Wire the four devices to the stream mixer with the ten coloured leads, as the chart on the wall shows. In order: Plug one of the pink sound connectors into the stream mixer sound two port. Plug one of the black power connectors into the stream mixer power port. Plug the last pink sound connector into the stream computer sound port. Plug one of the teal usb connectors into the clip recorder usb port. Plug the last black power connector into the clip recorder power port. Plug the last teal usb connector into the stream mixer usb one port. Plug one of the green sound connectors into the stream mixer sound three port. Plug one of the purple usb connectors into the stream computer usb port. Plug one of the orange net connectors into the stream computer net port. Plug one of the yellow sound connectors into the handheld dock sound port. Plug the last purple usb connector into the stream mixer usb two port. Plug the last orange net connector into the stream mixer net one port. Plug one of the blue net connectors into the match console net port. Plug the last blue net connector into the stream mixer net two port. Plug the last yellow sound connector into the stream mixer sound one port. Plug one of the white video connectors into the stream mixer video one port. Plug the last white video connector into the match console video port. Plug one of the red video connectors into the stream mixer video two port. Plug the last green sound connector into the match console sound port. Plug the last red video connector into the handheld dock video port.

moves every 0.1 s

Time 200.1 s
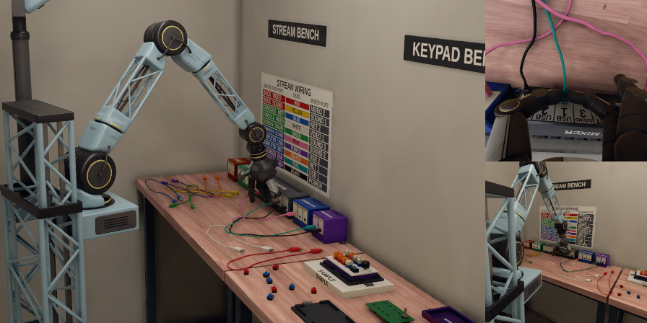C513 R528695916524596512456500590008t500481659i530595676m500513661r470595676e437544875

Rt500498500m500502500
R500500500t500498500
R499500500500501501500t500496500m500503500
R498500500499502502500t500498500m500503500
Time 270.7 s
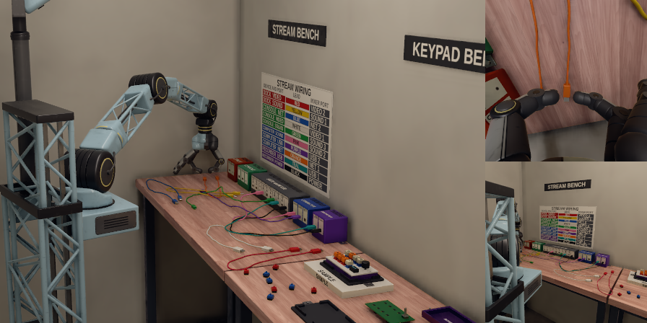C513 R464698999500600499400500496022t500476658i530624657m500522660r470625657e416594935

R500499499
hold
hold
R500500499502500501500
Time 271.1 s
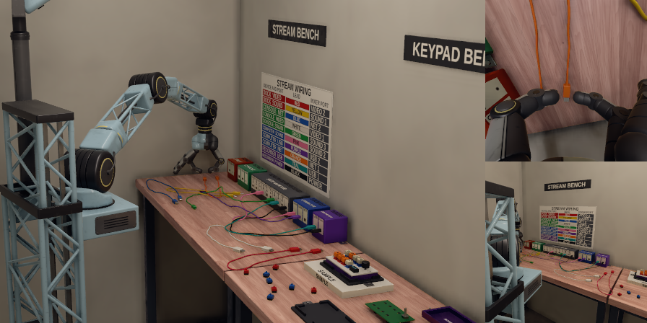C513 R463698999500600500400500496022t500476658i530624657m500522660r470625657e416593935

R500501498505500501500
R500503497508500502500
R499504497510499503500
R501505496511499505500
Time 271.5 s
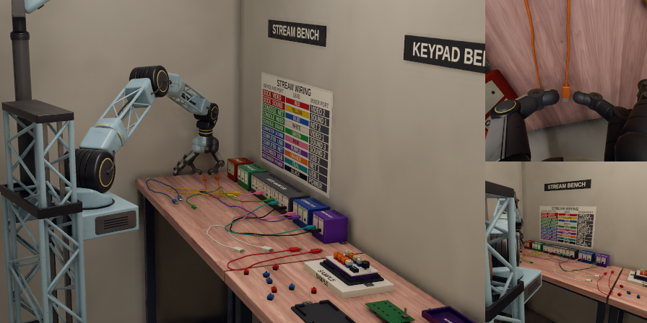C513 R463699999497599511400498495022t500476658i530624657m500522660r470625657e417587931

R500505496511499505500
R501505496511499504500
R499505497509499503500
R500507498505500502500
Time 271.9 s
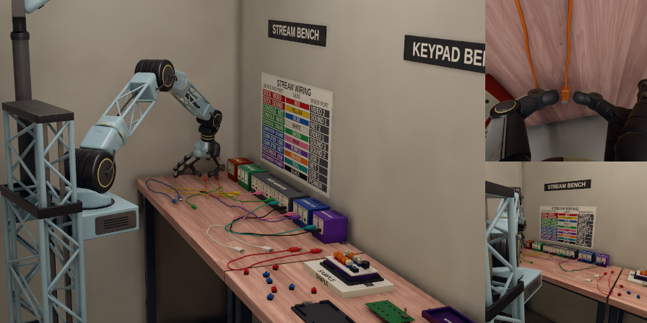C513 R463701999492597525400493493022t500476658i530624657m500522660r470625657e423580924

R500510499502500501500
R500509500
hold
hold
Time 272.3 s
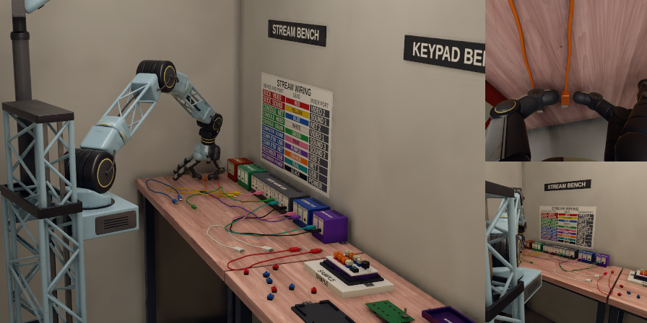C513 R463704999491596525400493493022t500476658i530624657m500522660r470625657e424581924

Rt500503500m500498500
Rt500506500m500495500
hold
Rm500495500
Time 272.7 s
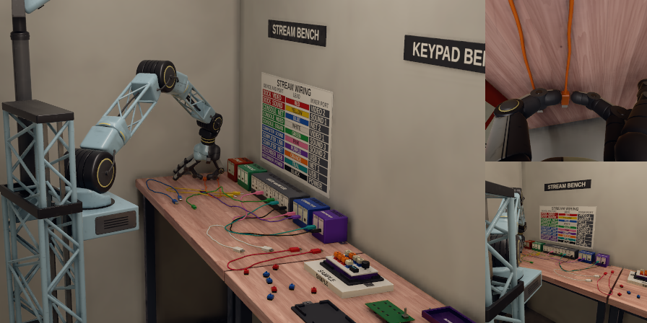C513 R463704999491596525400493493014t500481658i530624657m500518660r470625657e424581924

Rt500503500m500495500
Rt500503500m500495500
Rt500503500m500495500
Rt500501499i500500501m500496498r500499501
R500499499t500501498i500497503m500495497r500497503
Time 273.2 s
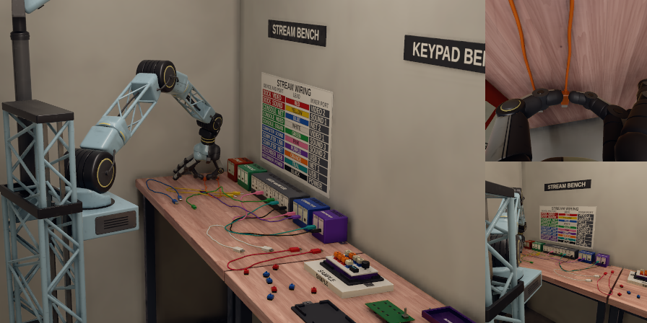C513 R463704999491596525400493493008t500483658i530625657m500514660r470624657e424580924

R500492500t500503498i500495504m500494497r500496503
R500482500i500494505r500495504e496491497
R500471500t500504498i500495504m500494497r500495504e494486494
R499464498t500505498i500496504m500493497e493482491
